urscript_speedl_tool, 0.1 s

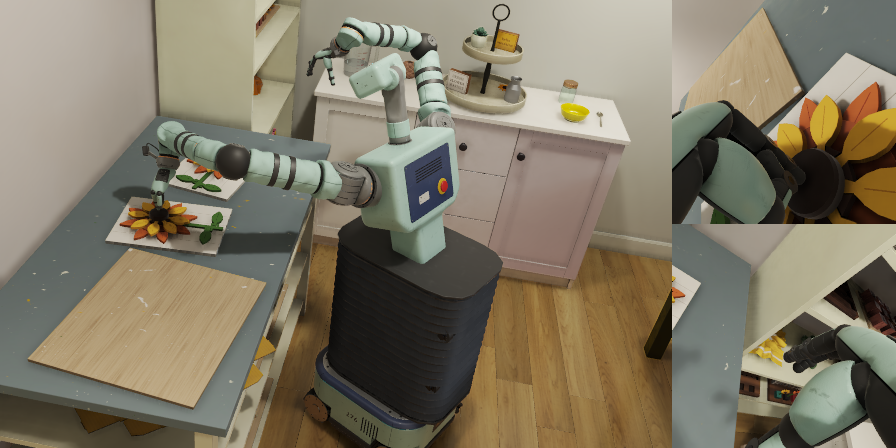R 39 873 2135, 0 100 0, -77 0 64, 81, tips 13 -10 103, 18 89 104, 3 90 105. L -391 1113 1663, -1 100 -1, 7 1 100, 0, tips 18 -37 67, 15 -38 104, 5 -36 62. Base. Camera 1173, 6 56 83, 100 -10 0

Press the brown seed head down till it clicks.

speedl(in_tool([-0.005, 0.002, 0.001, 0.00, 0.00, 0.00]), a=5) # right
rq_move(0) # right
set_thumb([0.000, 0.000, 0.000]) # right
set_index([0.000, 0.000, 0.000]) # right
set_middle([0.000, 0.000, 0.000]) # right
speedl(in_tool([-0.002, 0.002, 0.023, 0.00, 0.00, 0.00]), a=5) # left
rq_move(255) # left
set_thumb([0.000, 0.000, 0.000]) # left
set_index([0.000, 0.000, 0.000]) # left
set_middle([0.000, 0.000, 0.000]) # left
set_base([0.000, 0.000, 0.00])
